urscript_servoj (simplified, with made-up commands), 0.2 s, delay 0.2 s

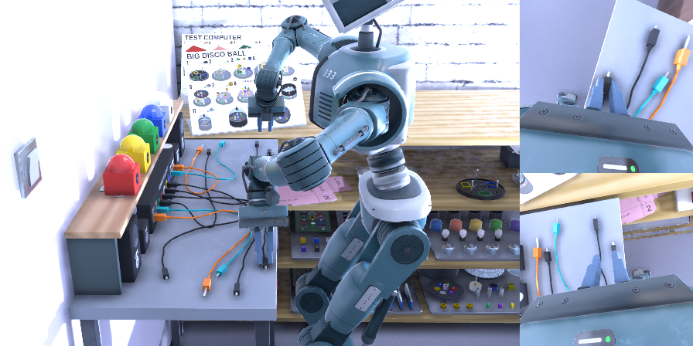R joints 115 66 -129 143 -107 101 -19, 284 -340 101, 4 -50 -86, -100 -8 0, 21. L joints 89 63 -120 134 62 -99 171, 283 337 15, -4 50 -86, 100 7 0, 12. Torso joints 400. Base. Camera 271 1647 780, 1 -92 -39, -100 -1 -1
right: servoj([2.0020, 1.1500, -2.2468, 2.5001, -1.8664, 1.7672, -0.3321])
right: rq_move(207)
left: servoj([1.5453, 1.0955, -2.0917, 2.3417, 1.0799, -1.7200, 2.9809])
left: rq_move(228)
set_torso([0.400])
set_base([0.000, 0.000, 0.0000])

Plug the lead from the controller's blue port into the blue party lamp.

right: servoj([1.8592, 1.2012, -2.2915, 2.4544, -1.9967, 1.7299, -0.2483])
left: servoj([1.5425, 1.0969, -2.0939, 2.3368, 1.0739, -1.7118, 2.9766])
left: rq_move(255)
set_base([0.000, 0.000, 0.0001])
